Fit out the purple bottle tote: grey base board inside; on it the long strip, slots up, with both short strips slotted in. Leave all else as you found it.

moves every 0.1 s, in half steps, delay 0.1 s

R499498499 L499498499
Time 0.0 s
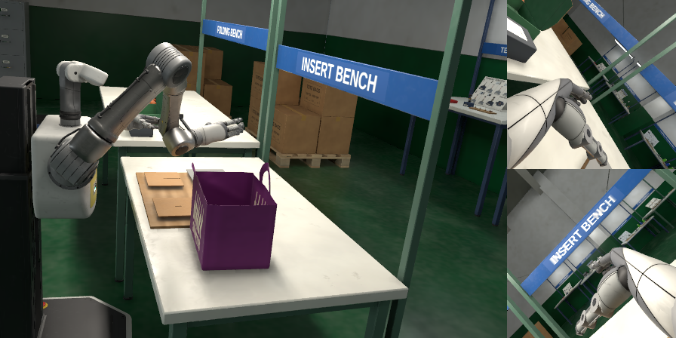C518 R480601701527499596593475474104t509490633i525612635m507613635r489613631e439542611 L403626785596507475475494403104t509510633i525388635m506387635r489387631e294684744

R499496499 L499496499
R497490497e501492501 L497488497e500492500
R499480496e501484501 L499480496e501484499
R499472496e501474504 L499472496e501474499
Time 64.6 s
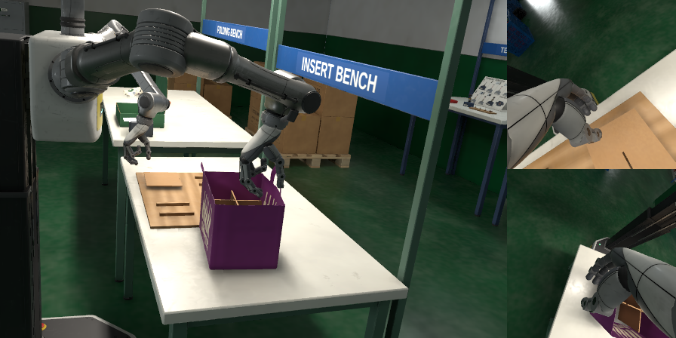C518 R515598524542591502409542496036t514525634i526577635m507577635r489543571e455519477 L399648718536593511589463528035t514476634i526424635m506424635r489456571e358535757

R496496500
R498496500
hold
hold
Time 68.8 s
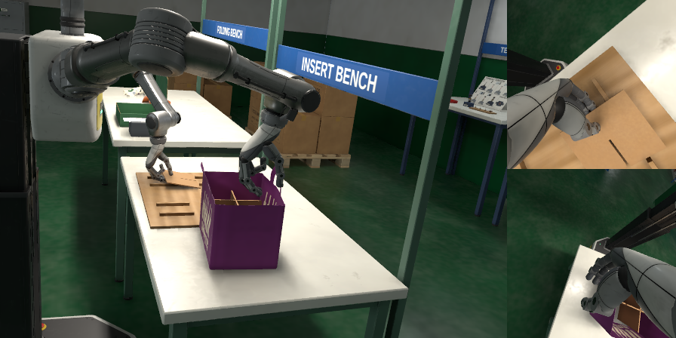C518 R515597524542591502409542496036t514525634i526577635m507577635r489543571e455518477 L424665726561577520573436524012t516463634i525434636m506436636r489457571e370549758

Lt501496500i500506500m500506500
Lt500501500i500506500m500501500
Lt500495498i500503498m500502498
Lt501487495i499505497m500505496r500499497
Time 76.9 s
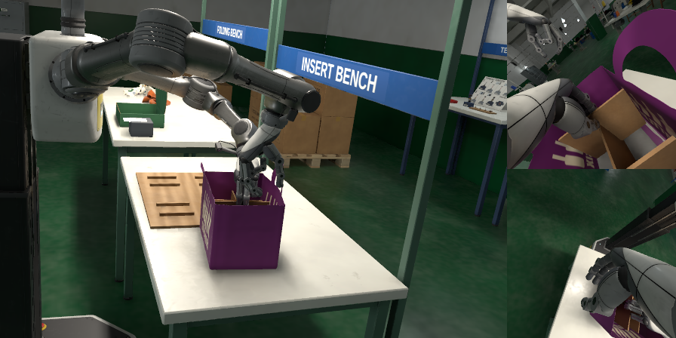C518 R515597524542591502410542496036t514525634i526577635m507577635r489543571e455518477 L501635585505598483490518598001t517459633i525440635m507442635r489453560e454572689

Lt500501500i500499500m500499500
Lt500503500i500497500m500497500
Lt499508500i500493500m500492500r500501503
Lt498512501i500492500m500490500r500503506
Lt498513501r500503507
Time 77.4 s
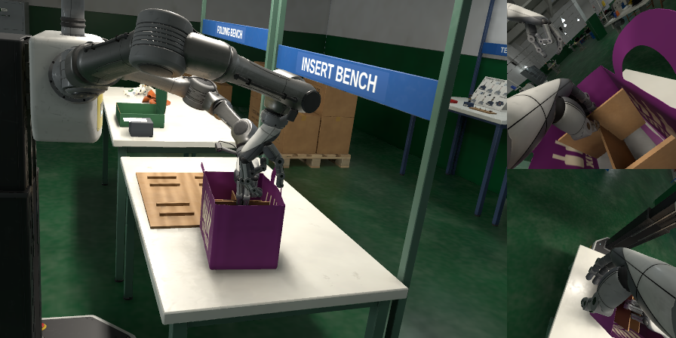C518 R515597524542591502409542496036t514525634i526577635m507577635r489543571e455518477 L501635585505598483490518598007t517460633i525437635m507438635r489453561e454572689

Lt498512501r500502507
Lt498510501
Lt499508501r500500503
L498502502
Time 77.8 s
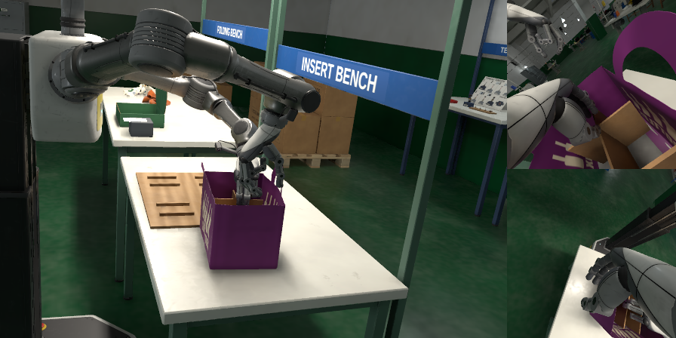C518 R515597524542591502410542496036t514525634i526577635m507577635r489543571e455518477 L501635585505598483490518598023t515470633i525431635m507430635r489457570e454571689

Lt499505501
hold
Lt499503501
hold
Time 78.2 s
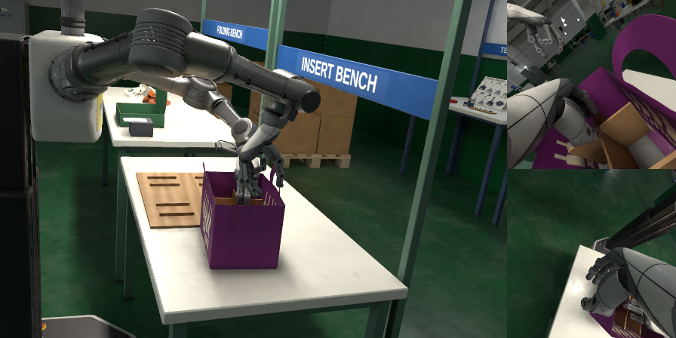C518 R515597524542591502410542496036t514525634i526577635m507577635r489543571e455518477 L501635585505598483489518598026t515473634i525431635m507430635r489456571e454571689

Lt500501501
Lt500501501
hold
Lt500501501
hold
Lt500501501
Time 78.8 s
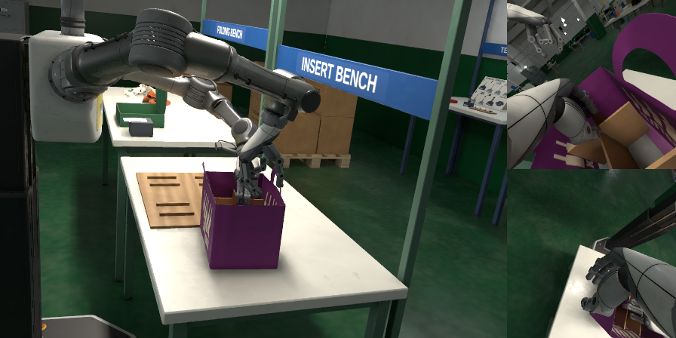C518 R515597524542591502409542496036t514525634i526577635m507577635r489543571e455518477 L501635585505598483489518598024t515471634i525431635m507430635r489456571e454571689

hold
hold
hold
hold
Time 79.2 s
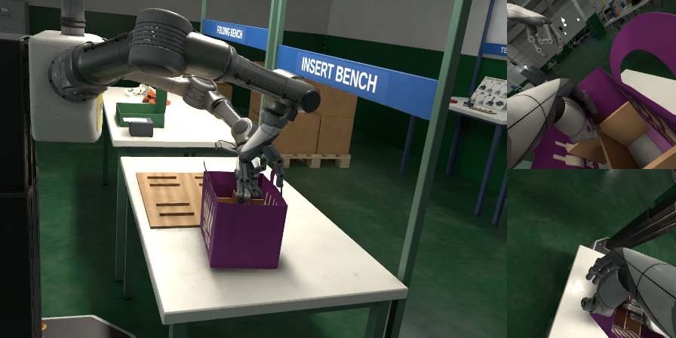C518 R515597524542591502410542496036t514525634i526577635m507577635r489543571e455518477 L501635585505598483489518598023t515469635i525431635m507430635r489456571e454571689

hold
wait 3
Lt500502500
hold
hold
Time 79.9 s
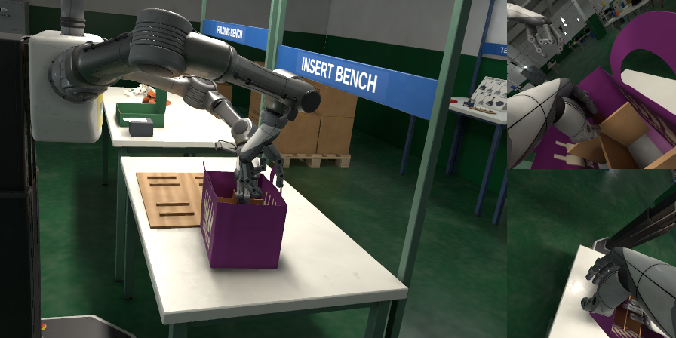C518 R515597524542591502410542496036t514525634i526577635m507577635r489543571e455518477 L501635585506598483489518598022t515469635i525431635m507430635r489456571e454571689

L498502502500500500500
hold
hold
hold
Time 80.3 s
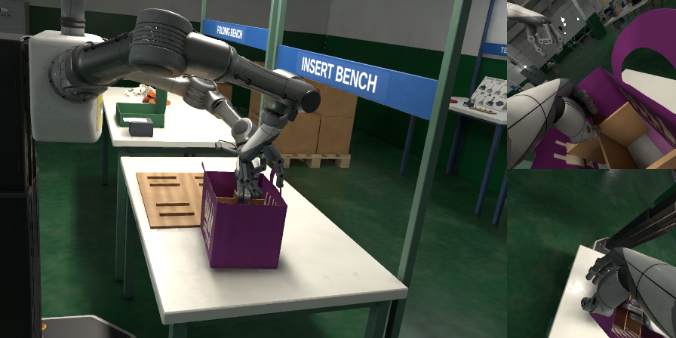C518 R515597524542591502409542496036t514525634i526577635m507577635r489543571e455518477 L501635585505598483489517598022t515469634i525431635m507430635r489456571e454571689

hold
hold
hold
Lt500502500
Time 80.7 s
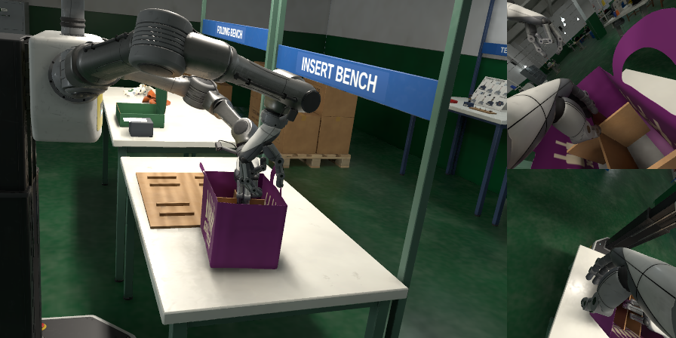C518 R515597524542591502409542496036t514525634i526577635m507577635r489543571e455518477 L501635585505598483489517598023t515469634i525431635m507430635r489456571e454571689

hold
hold
hold
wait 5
Lt500501500
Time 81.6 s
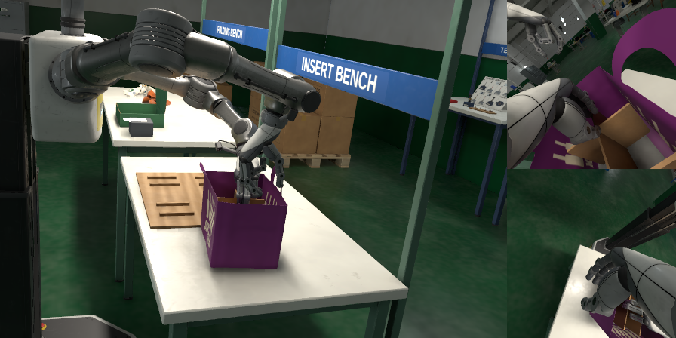C518 R515597524542591502409542496036t514525634i526577635m507577635r489543571e455518477 L501635585505598483489517598023t515470634i525431635m507430635r489456571e454571689

hold
Lt500501501
hold
hold
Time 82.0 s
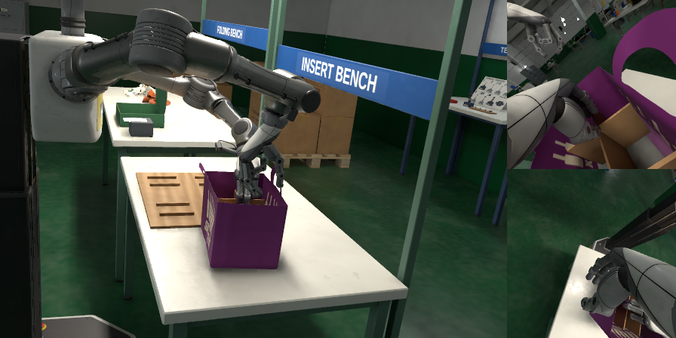C518 R515597524542591502409542496036t514525634i526577635m507577635r489543571e455518477 L501635585505598483489517598022t515469634i525431635m507430635r489456571e454571689

hold
hold
hold
hold
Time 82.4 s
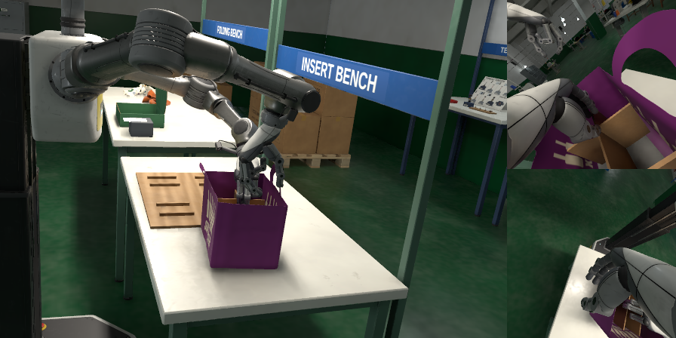C518 R515597524542591502409542496036t514525634i526577635m507577635r489543571e455518477 L501635585505598483489517598022t515469634i525431635m507430635r489456571e454571689

hold
hold
hold
hold
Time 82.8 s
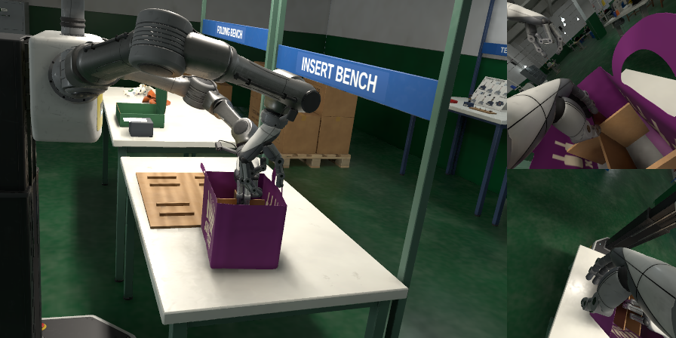C518 R515597524542591502409542496036t514525634i526577635m507577635r489543571e455518477 L501635585505598483489517598022t515469634i525431635m507430635r489456571e454571689

hold
Lt500503500
hold
hold
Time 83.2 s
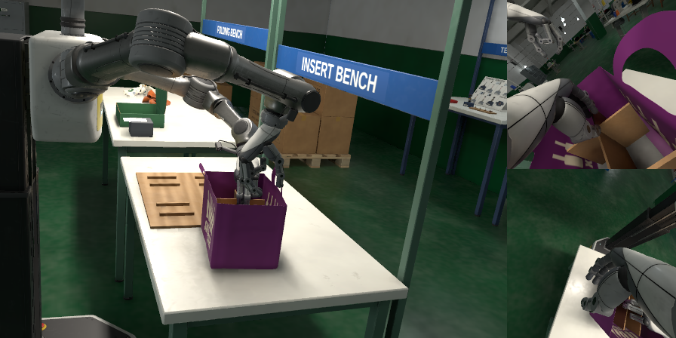C518 R515597524542591502409542496036t514525634i526577635m507577635r489543571e455518477 L501635585505598483489517598022t515469634i525431635m507430635r489456571e454571689

hold
hold
hold
hold
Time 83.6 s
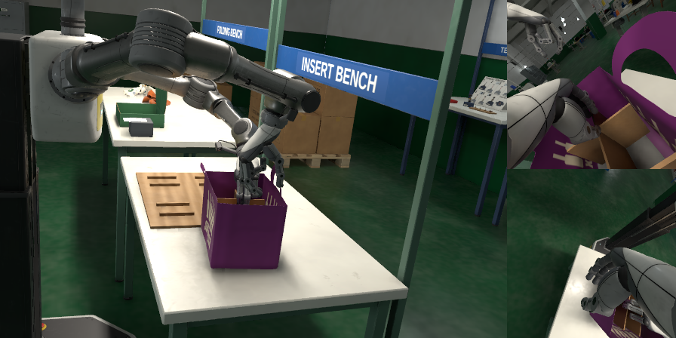C518 R515597524542591502409542496036t514525634i526577635m507577635r489543571e455518477 L501635585505598483489517598023t515470634i525431635m507430635r489456571e454571689

hold
hold
hold
L498472502t499505501i500496500m500497500
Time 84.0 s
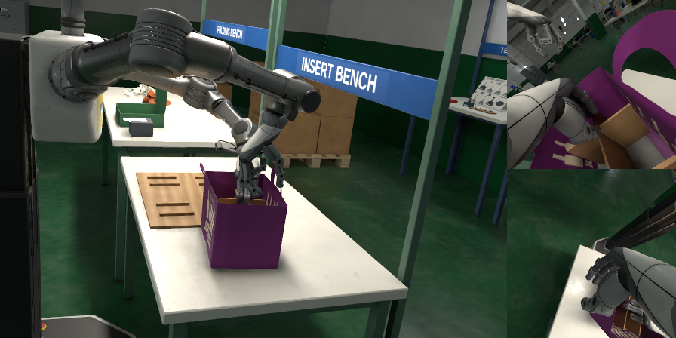C518 R515597524542591502409542496036t514525634i526577635m507577635r489543571e455518477 L501635585505598483489517598023t515470634i525431635m507430635r489456571e454571689

L500440504t498509500i500493500m500494500
L501414512t499506500m500494500
L498408524t500501499
L498406538
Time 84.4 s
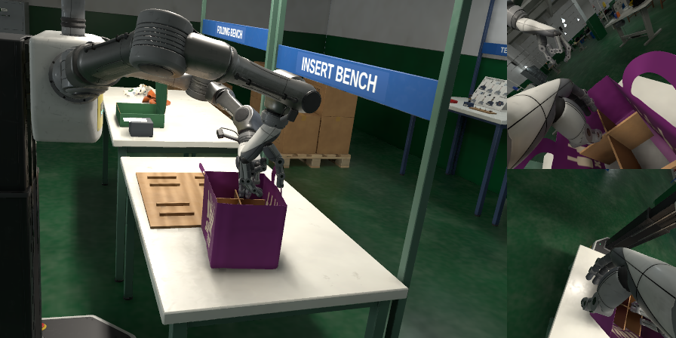C518 R515598524542591502409542496036t514525634i526577635m507577635r489543571e455518477 L502620588506598483489517598036t514477634i525424635m507424635r489456571e455560693

L495410548498500500500
L492422562494500499500e479478556
L489436575492502499500e470498565
L486452589490502499500
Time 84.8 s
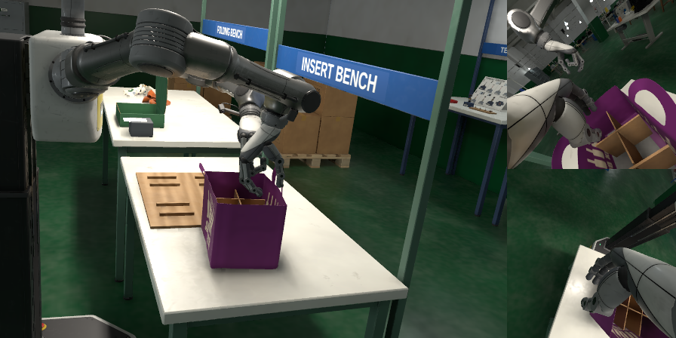C518 R515597524542591502409542496036t514525634i526577635m507577635r489543571e455518477 L501604600507598480490521597035t514475634i525424635m507424635r489456571e451553706

L481464599486500499500
L480470605484500498500
L480472607484500498500
L480472607486500499500
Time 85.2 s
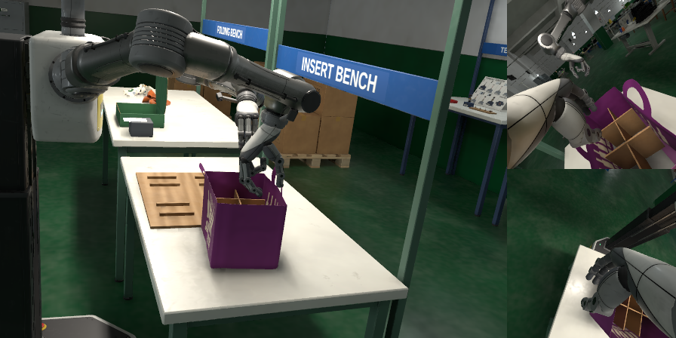C518 R515597524542591502409542496036t514525634i526577635m507577635r489543571e455518476 L497596620509595470490531595035t514475634i525424635m507424635r489456571e438557724

L478474604486502499500
L478474604484502498500
L481476599484500498500
L488486563
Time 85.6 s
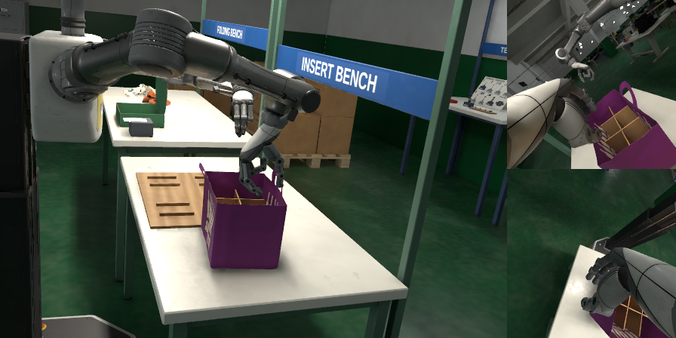C518 R515597524542591502409542496036t514525634i526577635m507577635r489543571e454518476 L494591639511591461491540591035t514475634i525424635m507424635r489456571e426561735

L494496526
hold
hold
hold
